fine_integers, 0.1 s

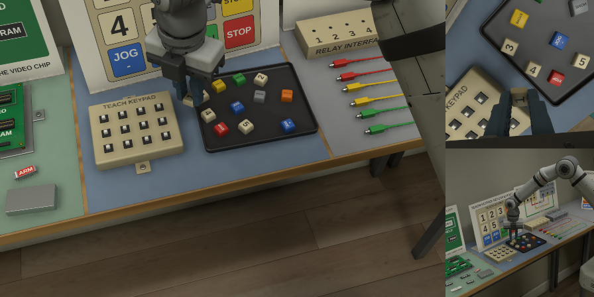R 618 166 73, -1 -1 -100, -71 -70 1, 19. Camera 89 281 685, 55 -17 -82, -33 -94 -2
61849,16631,7265,28921,-12032,-35,1900

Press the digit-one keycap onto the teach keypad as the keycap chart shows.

63517,22915,7187,26280,-17190,-28,0
